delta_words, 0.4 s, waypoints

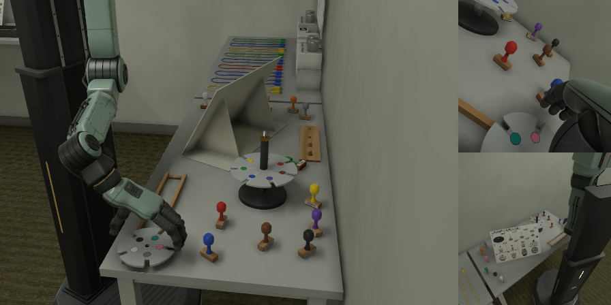R -197 683 849, 0 100 1, 99 0 -16, 115, tips 20 -28 139, 27 140 139, 5 141 141, -16 140 136. Base. Camera 728, 0 47 88, 100 0 0

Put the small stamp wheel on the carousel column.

R down 28 tipaway 0t500500500m500499500r500500500 B500500500
